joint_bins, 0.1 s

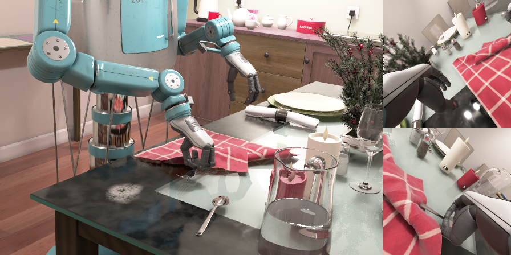R joints 31 32 -68 97 0 -68 78, 435 -153 13, 0 0 -100, 99 -14 0, 0, tips 17 37 106, 20 51 108, 6 44 67. L joints -13 14 -14 134 -4 -79 20, 341 197 118, 0 0 -100, -100 -1 0, 38, tips 15 -21 124, 21 -73 125, 4 -73 125. Torso joints 368. Base. Camera 1064 -1104 490, -54 79 -30, 81 58 6

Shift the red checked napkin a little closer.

129 131 130 126 131 133 126 1 128 128 128 128 128 128 128 128 128 128 128 128 128 128 128 128 99 128 128 128 128 128 128 128 128 128 128 128 128 128
